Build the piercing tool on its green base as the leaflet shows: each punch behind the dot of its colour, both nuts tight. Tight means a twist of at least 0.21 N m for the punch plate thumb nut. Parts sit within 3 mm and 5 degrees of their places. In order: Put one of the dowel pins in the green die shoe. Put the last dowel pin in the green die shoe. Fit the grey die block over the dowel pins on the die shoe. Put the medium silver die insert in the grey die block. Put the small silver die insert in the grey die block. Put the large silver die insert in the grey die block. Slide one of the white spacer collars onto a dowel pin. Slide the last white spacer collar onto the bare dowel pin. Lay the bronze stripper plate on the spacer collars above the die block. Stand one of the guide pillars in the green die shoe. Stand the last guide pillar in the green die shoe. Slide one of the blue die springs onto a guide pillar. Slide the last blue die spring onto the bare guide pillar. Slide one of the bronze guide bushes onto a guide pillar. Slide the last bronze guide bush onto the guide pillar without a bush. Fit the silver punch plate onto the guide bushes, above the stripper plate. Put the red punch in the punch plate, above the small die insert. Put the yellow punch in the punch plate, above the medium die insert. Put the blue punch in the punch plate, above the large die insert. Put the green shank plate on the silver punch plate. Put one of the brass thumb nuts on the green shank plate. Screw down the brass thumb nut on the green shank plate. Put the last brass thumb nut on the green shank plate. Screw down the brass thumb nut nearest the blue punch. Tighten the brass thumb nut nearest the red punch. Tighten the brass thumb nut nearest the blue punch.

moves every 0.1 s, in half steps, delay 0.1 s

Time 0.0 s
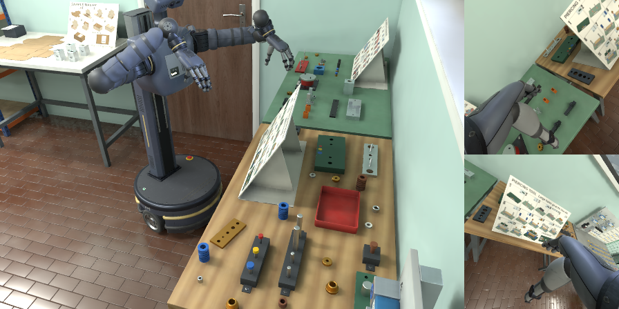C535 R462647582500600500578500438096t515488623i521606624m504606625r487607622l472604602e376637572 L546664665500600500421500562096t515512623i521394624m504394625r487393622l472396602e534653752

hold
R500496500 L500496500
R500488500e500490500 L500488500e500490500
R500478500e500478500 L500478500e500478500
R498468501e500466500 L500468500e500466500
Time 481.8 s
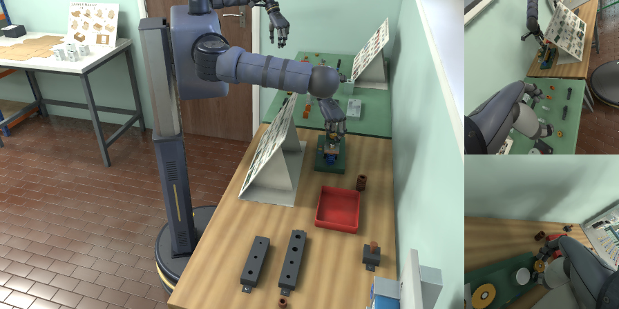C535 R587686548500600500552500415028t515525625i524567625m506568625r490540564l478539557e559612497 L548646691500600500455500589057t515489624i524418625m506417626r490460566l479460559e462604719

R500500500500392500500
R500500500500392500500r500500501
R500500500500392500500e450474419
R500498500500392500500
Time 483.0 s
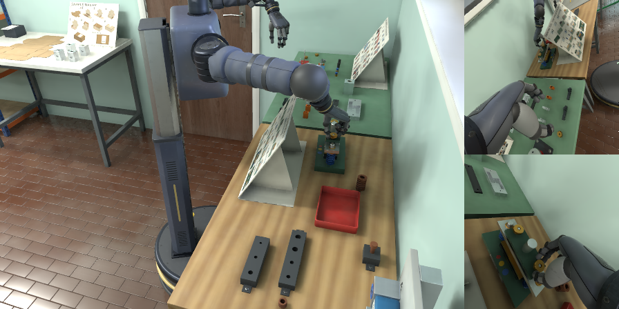C535 R587686548500600500596500528023t515527625i524565626m506565625r490540566l479539560e545600471 L547646691500600500455500589057t515489624i524418625m506417626r490460566l479460559e462604719

Rt501511497i500496498m500496498r500500498l500501498
R500500500t501517495i499495498m500495497r500500497l501500497
R500498500500524500500t501517496i499494499m500494498l501500497
R502500499498568501500t501518495i499494499m500493498r500500497l501501497
R502500499498598501500i499493498r500500497l501500497e549522566
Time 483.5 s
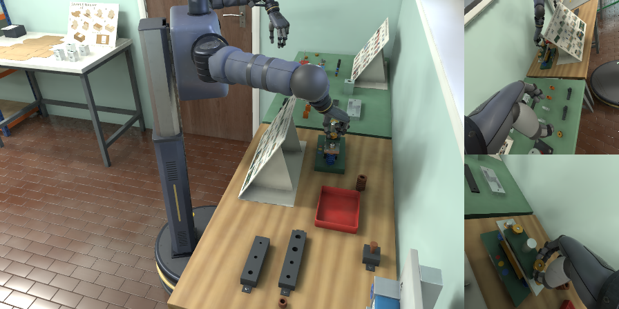C535 R587686548500600500598500521020t515529624i524564625m506564625r490540563l479539557e545601472 L547646691500600500455500589057t515489624i524418625m506417626r490460566l479460559e462604719

R502500499500608500500m499493497l500500498
R502500499500610500500r500500497l500500498e546528582
R499500498498608501500
R499500496498608501500t503517495r500501497l500501498e529530570
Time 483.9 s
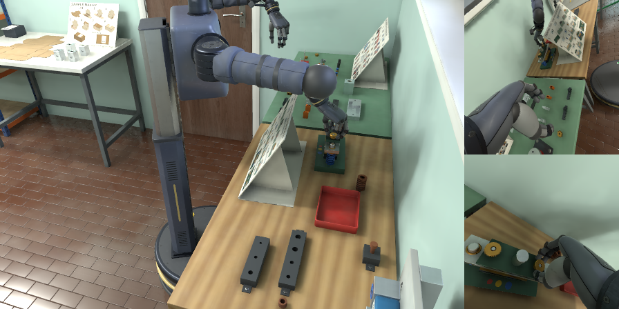C535 R587686548500600501589500455020t514529624i524563625m506564625r490540560l479539554e555607487 L547646691500600500455500589057t515489624i524418625m506417626r490460566l479460559e462604719

R499500496498610501500
R499498498498584501500t501509498i499497499m500497499r500500499
R499498498498540501500t499500500i500499500m500500501r500499501l500499501
Rt499498500i500501500m500502500
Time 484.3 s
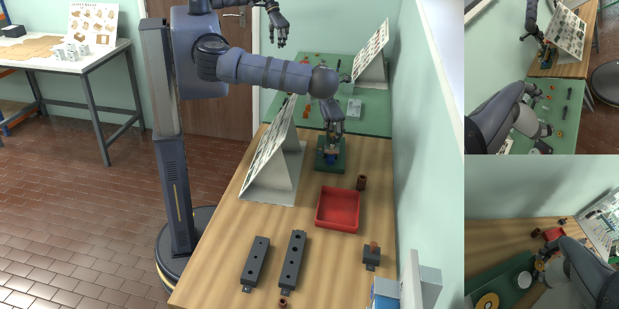C535 R587686548500600500525500403020t514529624i524564625m506564625r491541557l479540552e560614500 L548646691500600500455500589057t515489624i524418625m506417626r490460566l479460559e462604719

Rt500498500i500502500m500502500r500500501
R497500499i500502500
Rm500501500
R500502500500476500500
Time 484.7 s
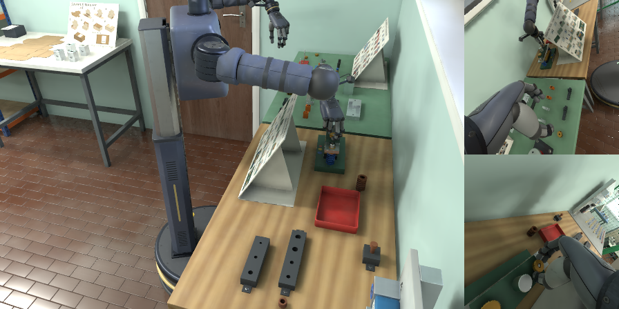C535 R587686547500600499521499402025t514526625i524566625m506566625r491540559l478539553e560615500 L547646691500600500455500589057t515489624i524418625m506417626r490460566l479460559e462604719

R502500499500432500500e493474471
R502498499500402500500
R499498498502394499500e476460434
R499500498503392501500
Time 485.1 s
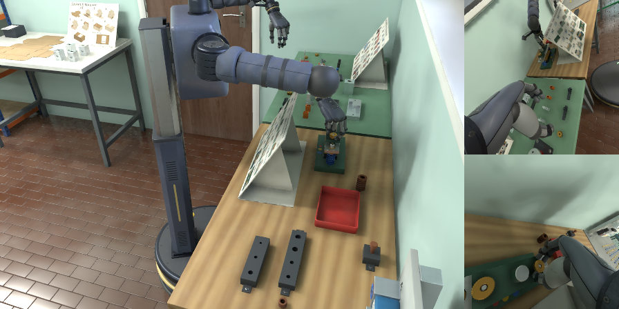C535 R587686548500600499560499420026t514525625i524566625m506567625r491540559l478539553e558610494 L548646691500600500455500589057t515489624i524418625m506417626r490460566l479460559e462604719

R501500502501390502500e459470421
R501498502500392500500t500501499
R498500501502392499500e449472428
R497500499502416499500 Le500502500
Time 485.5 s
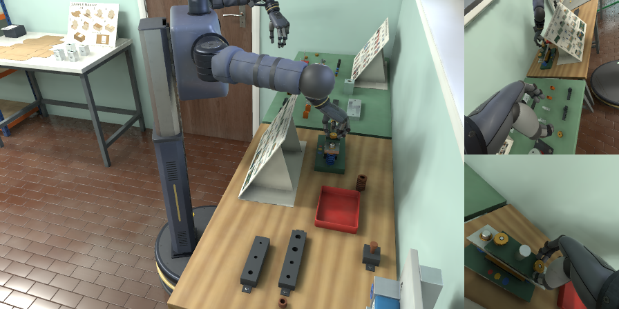C535 R587686548499600499599501489026t514525624i524566625m506567625r491540559l479539553e550604478 L548646691500600500455500589057t515489624i524418625m506417626r490460566l479460559e462604719

R500498500501460497500
R503498501502490499500
R503498501t500500501
Rt501499500i500496500m500496500r499500507l500500506
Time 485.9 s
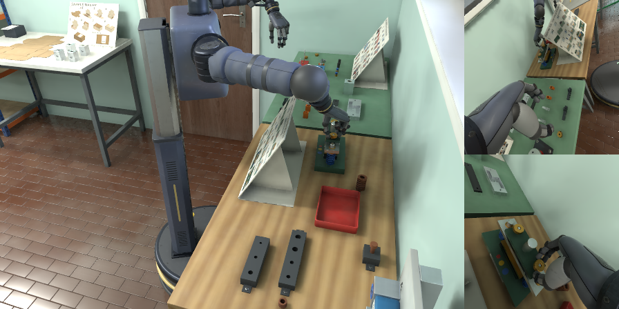C535 R587686548500600499596500528025t514526624i524566625m506567625r491540559l479539553e545601471 L547646691500600500455500589057t515489624i524418625m506417626r490460566l479460559e462604719

Rt501499500
Rt501499500i500496500m500496500
Rt501507499i499499499m500499499
Rt501513497i499497498m500497498r500501498l501500498
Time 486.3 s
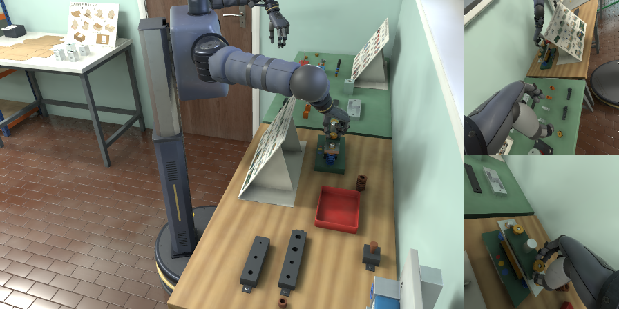C535 R587686548500600500596500528024t515525624i524563625m506564625r490540565l478539559e545601471 L547646691500600500455500589057t515489624i524418625m506417626r490460566l479460559e462604719

Rt502518496i499494498m500494497r500500497
R500500500500524500500
R502500499500568500500i499493498r500500497l501500497e531518538
R502500499500598500500i498492498m500493497r500500497e549520566
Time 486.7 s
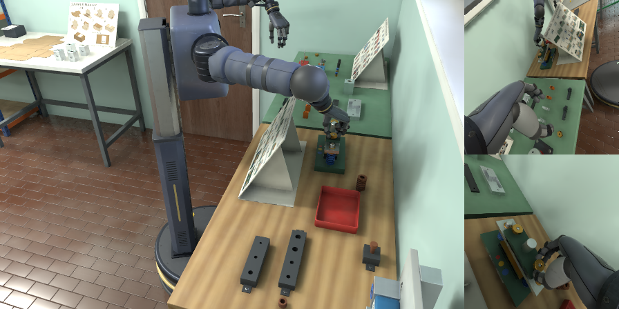C535 R587686548500600500598500520020t515529624i524563625m506564625r490540563l479539557e545602472 L547646691500600500455500589057t515489624i524418625m506417626r490460566l479460559e462604719

R502500499498606501500
R502500499498608501500r500501497l500500498e546530584
R499500498497610499500
R499500498497610499500i499493498r500501497l500501498e530534572
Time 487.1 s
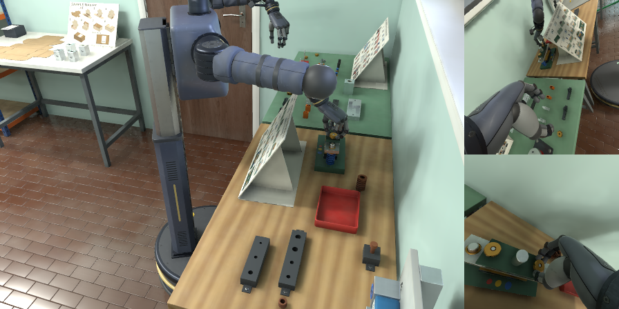C535 R587686548499600501585501447020t514528624i524563625m506563624r490540560l479539554e555607487 L547646691500600500455500589057t515489624i524418625m506417626r490460566l479460559e462604719

R499500498498608501500
R497500499498582501500t501508498i499497499m500497499r500500499
R497500499500540500500t500501500i499500500m500500501r500500501l500499501
Rt500498500i500501500m500501500
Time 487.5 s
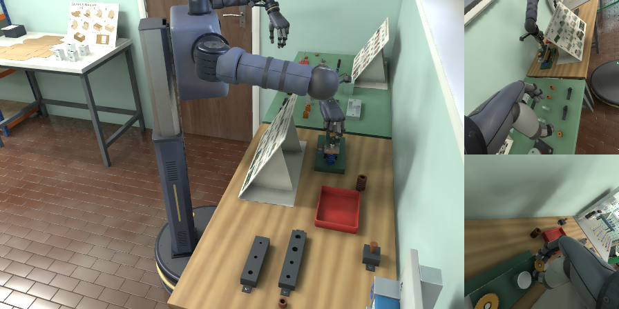C535 R587686548500600500525500403020t515528624i524563625m506564624r490541558l479540552e560615500 L548646691500600500455500589057t515489624i524418625m506417626r490460566l479460559e462604719

Rt500498500i500502500m500502500
Rm500502499
Rm500501500
R502500499500474500500e499484492
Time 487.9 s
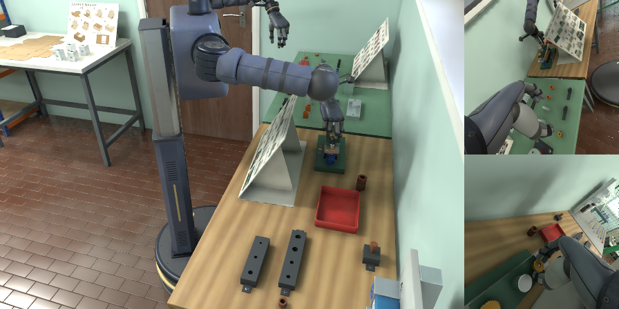C535 R587686547500600500521500402025t515525624i524565625m506566625r490541559l478539554e560615500 L547646691500600500455500589057t515489624i524418625m506417626r490460566l479460559e462604719

R502500499500432500500
R500498500500402500500
R499498498500394500500e476462434
R500498500500392500500
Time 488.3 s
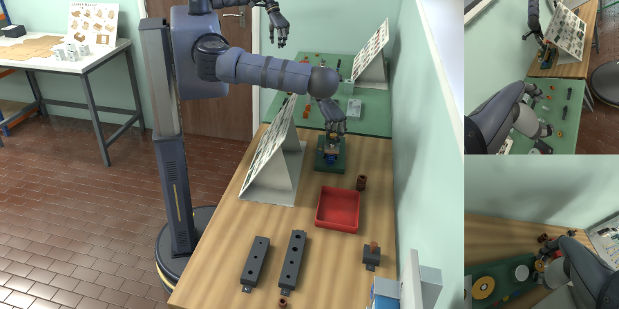C535 R587686548500600500561500420025t515525624i524566625m506566625r490541559l478539554e558611494 L547646691500600500455500589057t515489624i524418625m506417626r490460566l479460559e462604719

R501500502500392500500i500501500r500500501l500500501e462466422
R501500502500392500500
R500498500502392499500m500501500r500500502l501500501
R499498498502416499500l501500501e457482445
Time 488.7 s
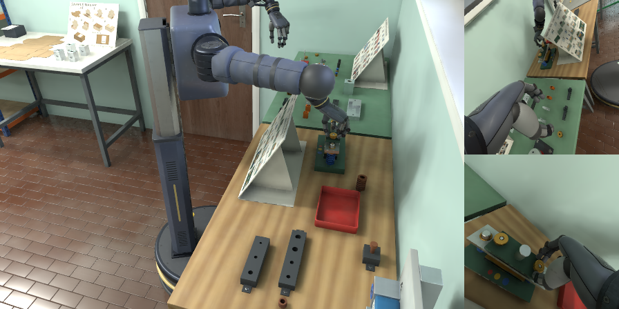C535 R587686548500600499599500490026t515525624i524566625m506566625r490541559l478539554e550604478 L548646691500600500455500589057t515489624i524418625m506417626r490460566l479460559e462604719

R499498498502460499500
Rr500500502l500500502
Ri500501500m500501500
Rt500505500i500496500m500496500r500499505l500500504
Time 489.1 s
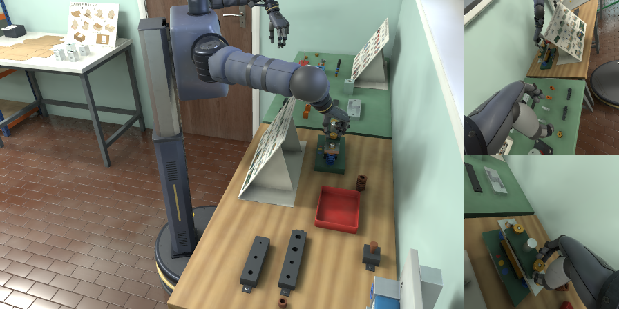C535 R587686548500600499596500528026t515525624i524567625m506567625r490541561l479539555e545601471 L547646691500600500455500589057t515489624i524418625m506417626r490460566l479460559e462604719

hold
Rt501500500i500496500r500500503
Rt501503499i500499500m500499500
Rt501510498i499497499m500497499r500501498l500500499
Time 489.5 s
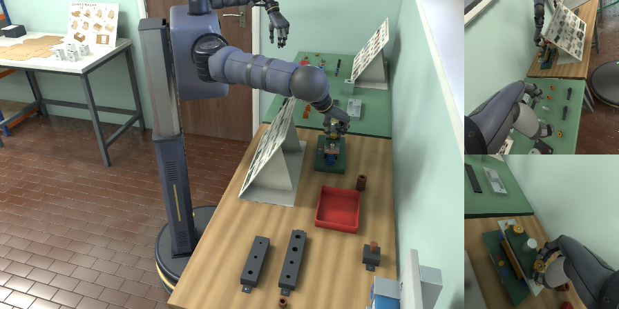C535 R587686548500600500596500528023t515527625i524564625m506565625r490540566l479539559e544601471 L547646691500600500455500589057t515489624i524418625m506417626r490460566l479460559e462604719

Rt501517496i499494498m500494498r500500497l501500497
R500500500500524500500t501518495i499493498m500493497
R502500499500568500500t501518495i499492498m500492497r500500497l501501497e532518540
R502500499500598500500t501512497i499494499m500494498r500500497
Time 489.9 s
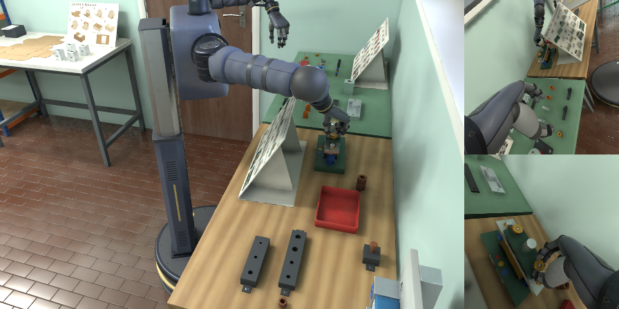C535 R587686548500600500598500520020t515529624i524564625m506564625r490540563l479539557e545602472 L547646691500600500455500589057t515489624i524418625m506417626r490460566l479460559e462604719

R502500499500606500500t501513497i499494498l500500498e550522576
R502500499498608501500t502515496i499493498m499493498r500500497l500500498
R499500498498608501500t502517495m499493497l500500498
R499500498498608501500t503519495i499493498m499492497r500501497l500501498e530532572
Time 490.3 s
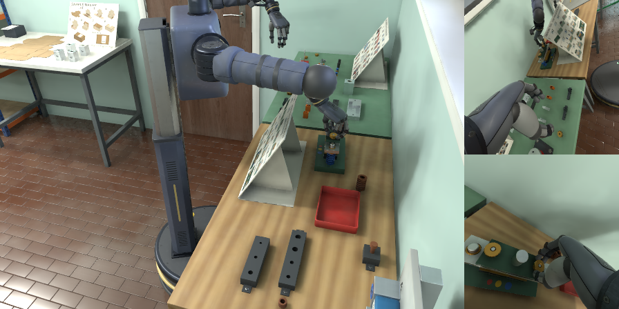C535 R587686548500600501584500446020t514528624i524563625m507564625r490540560l479540554e555607487 L547646691500600500455500589057t515489624i524418625m506417626r490460566l479460559e462604719

R499500498498608501500l500501498
R497500499498584501500m500493497r499501498
R497500499498540501500
Rt502517495r499501499l500501499
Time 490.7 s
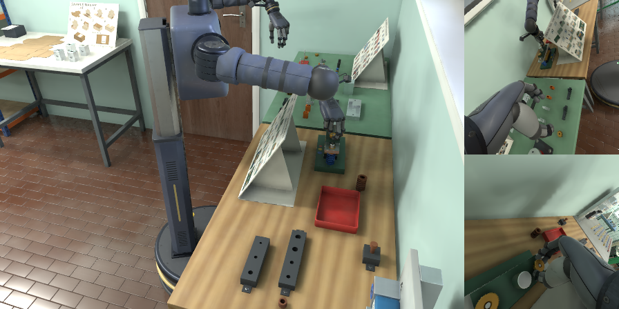C535 R587686548500600500525500403020t514529624i524563625m506564625r490541557l479541552e560615499 L548646691500600500455500589057t515489624i524418625m506417626r490460566l479460559e462604719

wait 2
R499500498500500500500t501509498i499496499m500496499
Rt499500500i500499500m500500501l500499500
Rt500498500i500502500m500501500
Rt500498500i500503500m500503500
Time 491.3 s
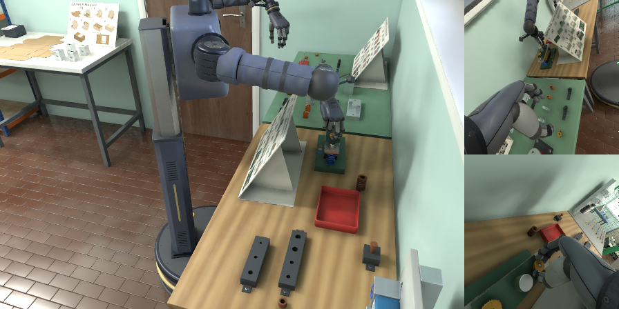C535 R587686548500600499521499402020t514528625i524563625m506564625r490542557l478542551e560615500 L547646691500600500455500589057t515489624i524418625m506417626r490460566l479460559e462604719

Rt500497500i500504500m500504500
Rm500503500
hold
Rt501500500r500498503l501500501
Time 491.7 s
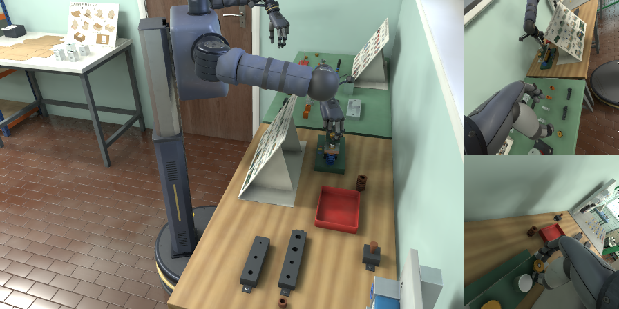C535 R587686547500600499521499402029t514524625i525568626m506568625r490542557l478541551e560615500 L547646691500600500455500589057t515489624i524418625m506417626r490460566l479460559e462604719

Ri499501500r500498506l501499505
Rt501501500
R502500499500476500500t500501500i499500500l500499503
R502500499500432500500r500500502l500500502e493474471
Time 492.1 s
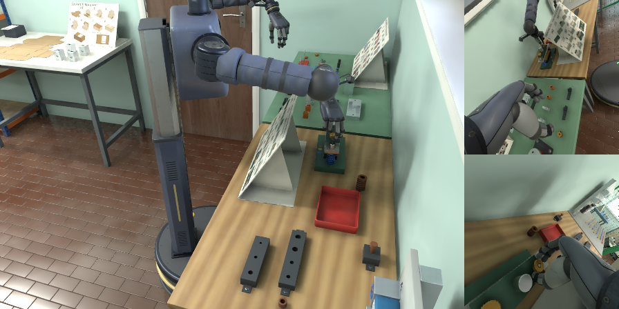C535 R587686547500600500523500403029t515525625i524568626m506568625r490540562l478540556e560615500 L547646691500600500455500589057t515489624i524418625m506417626r490460566l479460559e462604719

R502500499500402500500r500500502
R499498498502394499500l501500502e476460432
R497500499500392500500r500500502
R500498500500392500500t500501499
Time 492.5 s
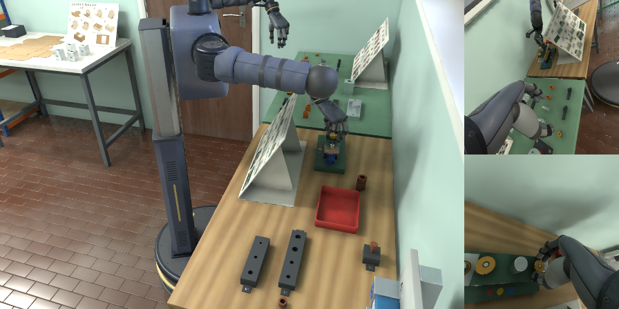C535 R587686547500600500582500442028t515525625i523568626m506568625r490540564l478540558e557609490 L547646691500600500455500589057t515489624i524418625m506417626r490460566l479460559e462604719

R501498502501392502500l500500501e450470419
R500500500503392501500
R500498500502416499500t500501500e460476448
R499498498501460497500l500499501 Le500500500
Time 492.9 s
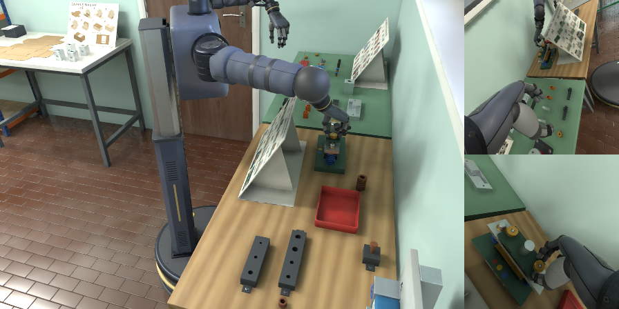C535 R587686548499600499598501518028t515525624i523568626m506568625r490540565l478540559e547603474 L547646691500600500455500589057t515489624i524418625m506417626r490460566l479460559e462604719

hold
hold
R503498501t500504500i500494500m500495500r500500501
Rt500501500l501500500
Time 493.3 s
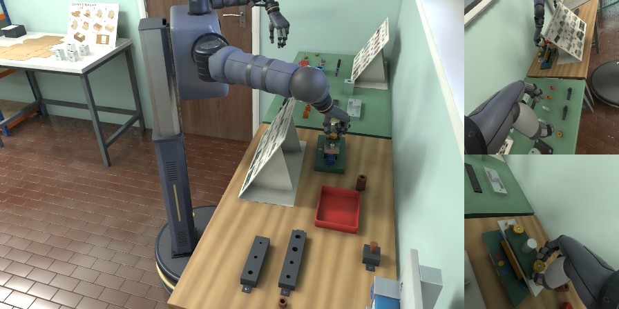C535 R587686548500600499596500528028t515525624i523568626m506568625r490540565l478539560e544602471 L547646691500600500455500589057t515489624i524418625m506417626r490460566l479460559e462604719

Rt500500499m500495500
Rt500504499i500499499m500499499
Rt501512497i499496498m500497498r500501498l500501498
Rt501518495i499493497m500495497r500500497l501500497
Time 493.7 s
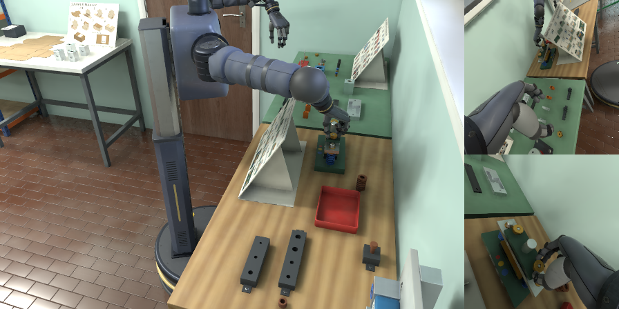C535 R587686548500600500596500528023t515526624i524563625m506564625r490540566l479539560e544602471 L547646691500600500455500589057t515489624i524418625m506417626r490460566l479460559e462604719

R500500500500524500500t502518495m500494498l501500497
R502500499500568500500i499493498r500500497l501500497e535516541
R502500499500598500500t502516496r500500497e549518566
R502500499500608500500l500500498
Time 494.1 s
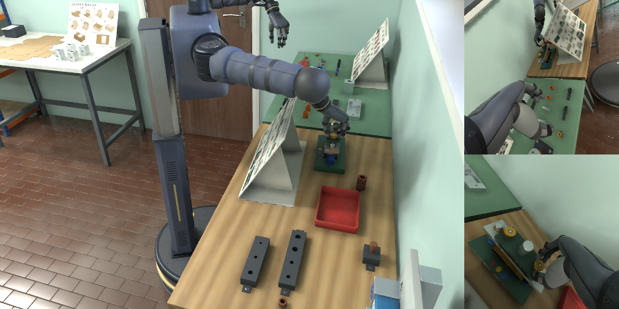C535 R587686548500600500600500495020t515528624i524563625m506564625r490540562l479539556e547604474 L547646691500600500455500589057t515489624i524418625m506417626r490460566l479460559e462604719

R502500499498608501500r500500497l500500498e546530582
R501500497498608501500
R499500498498608501500r500501497l500501498e530532572
R499500498498608501500
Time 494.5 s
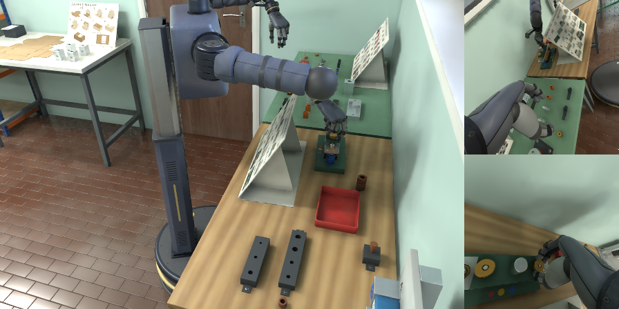C535 R587686548500600501564500423020t514528624i523563625m506563625r490540559l479539554e557610491 L547646691500600500455500589057t515489624i524418625m506417626r490460566l479460559e461603719

R499500498498584501500t501508498i500497499m500497499r500500499
R499500498500542500500t500499500i500499500m500499500r500499501l500499501
Rt500498500i500501500m500501500
Rt500498500i500502500m500502500
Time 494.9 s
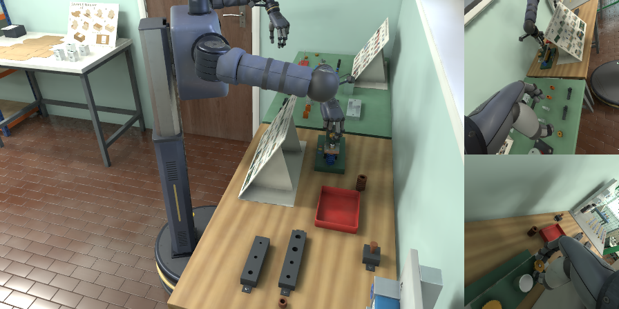C535 R587686547500600500521500402022t514526624i524563625m506564625r490540559l478540553e560616500 L548646691500600500455500589057t515489624i524418625m506417626r490460566l479460559e462604719

hold
hold
R501500502500476500500e499484492
R502500499500432500500
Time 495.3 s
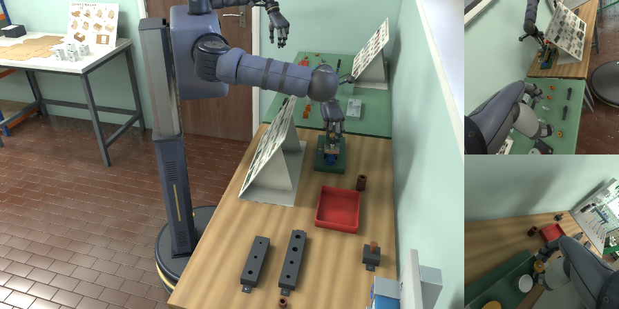C535 R587686547500600500523500403025t514525624i524565625m507566625r490539559l478539554e560616500 L547646691500600500455500589057t515489624i524418625m506417626r490460566l479460559e462604719

R499498498500402500500t501501500i500502500m500501500r500500502l501500502
R497498499500394500500m500501500e477462436
R500500500500392500500
R501500502500392500500e459468421
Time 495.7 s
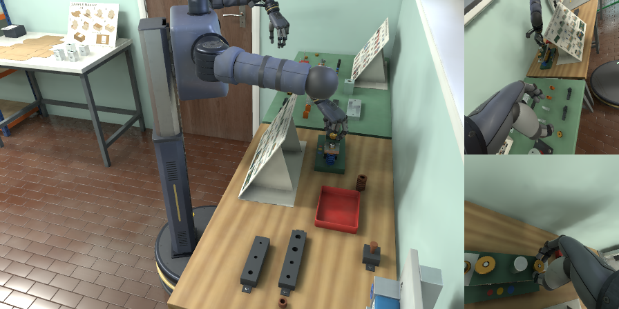C535 R587686548500600500582500442027t515525624i524567625m507567625r490539561l479539555e557609490 L547646691500600500455500589057t515489624i524418625m506417626r490460566l479460559e462604719

R500500500500392500500
R500498500502392499500e445474421
R499498498502416499500
R499498498502460499500
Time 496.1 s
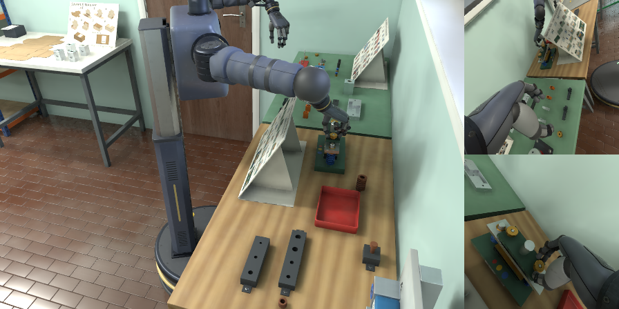C535 R587686548500600499598500518027t515525624i524567625m507567625r490539561l479539555e547603474 L547646691500600500455500589057t515489624i524418625m506417626r490460566l479460559e462604719

R503498501502490499500r500500501
R503500501r500500502l500500502
Ri500496500m500495500r500501505l500500504
Rt501500500
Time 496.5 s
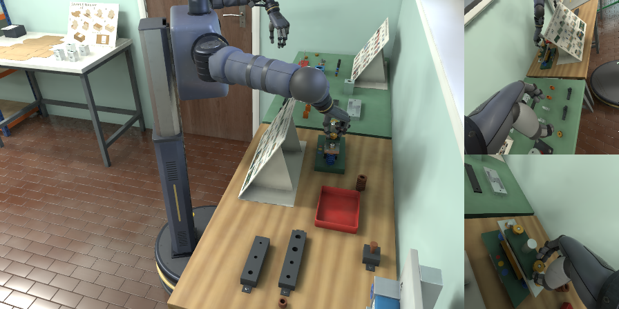C535 R587686548500600500596500528027t515525624i524567625m507567625r490539563l479539556e544602471 L547646691500600500455500589057t515489624i524418625m506417626r490460566l479460559e462604719

Ri500496500
Rt501503500i499500500m500499500
Rt500509498i499499499m500498498r500500498l500500498
Rt500513497i499497499m499496498r500500497
R500500500500524500500i500496499l501500497
